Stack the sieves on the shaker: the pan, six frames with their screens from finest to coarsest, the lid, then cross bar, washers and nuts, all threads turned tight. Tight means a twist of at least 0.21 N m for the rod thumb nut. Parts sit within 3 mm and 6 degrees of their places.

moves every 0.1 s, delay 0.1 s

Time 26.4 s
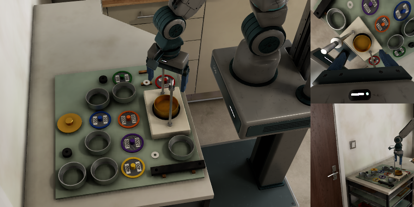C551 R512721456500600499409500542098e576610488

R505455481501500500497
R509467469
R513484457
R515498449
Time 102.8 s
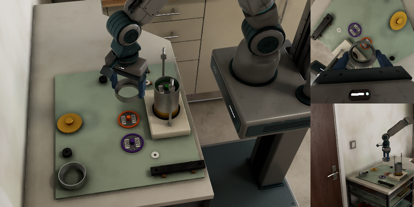C551 R486720448500600499409500542079e552616486

R546489523
R549496515
R547502510
R535508506
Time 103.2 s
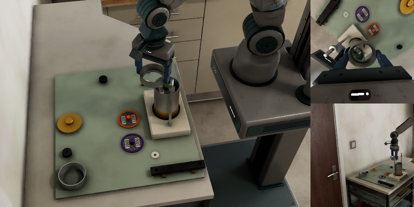C551 R506717455500600500409500542079e572610488

R521511503
R509508501
hold
R501500500
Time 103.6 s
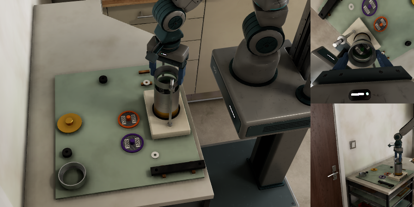C551 R511720456500600500409500542079e576610488

hold
R500501500
R499506500
R500511500
R500512501
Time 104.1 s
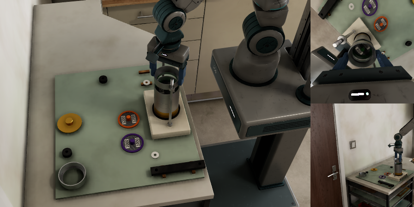C551 R511722456500600500409500542079e574610488

R500510501
R500508500
R500506500
hold
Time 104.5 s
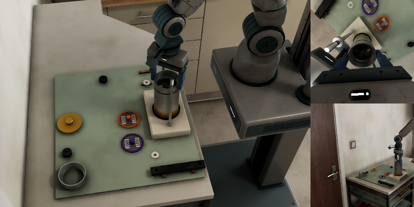C551 R511726457500600500409500542079e571611488

hold
hold
R500500500501500500519
hold
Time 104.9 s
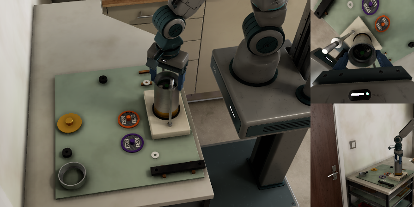C551 R511727457500600500409500542093e571611488

hold
hold
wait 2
R500489500
R498477499
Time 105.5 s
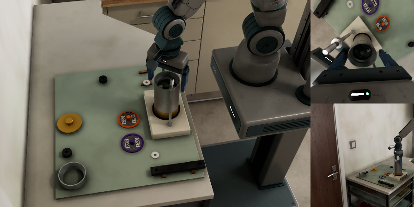C551 R511725456500600500409500542098e572610488

R490468498
R479467497
R462477494
R451490491500500500460
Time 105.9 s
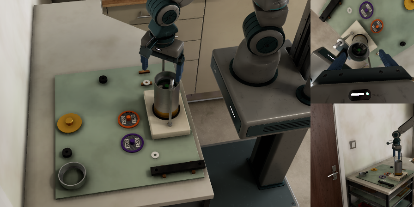C551 R505714455500600500409500542098e575610488

R451508485500500500460
R459521480500500500460
R473535475499500500474
R484544472
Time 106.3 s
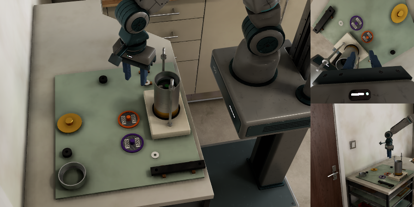C551 R486720447501600500409501542032e551616485

R494549470
R499549469500499501500
R501549471
R500546473
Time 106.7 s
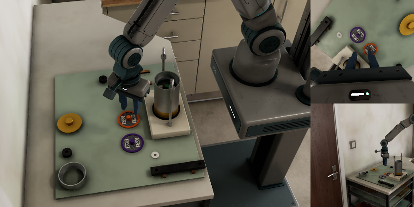C551 R485741434500600500409500542032e536625477

R500537478
R501526484
R501513493
hold
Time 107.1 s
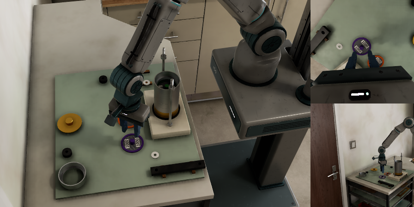C551 R485752428500600500409500542032e530631471

hold
R500499500
hold
hold
R500512500
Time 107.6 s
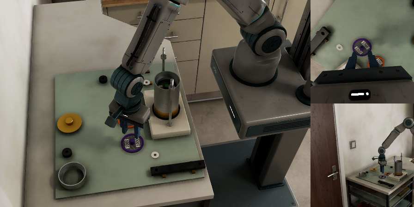C551 R485753427500600500409500542032e530631470

R500524499
R500529499
R500524500
R501513501
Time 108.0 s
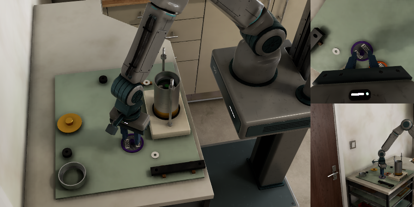C551 R485763427500600500409500542032e525636467

hold
R500500500
R500500500500501500468
hold
R500500500500500500500
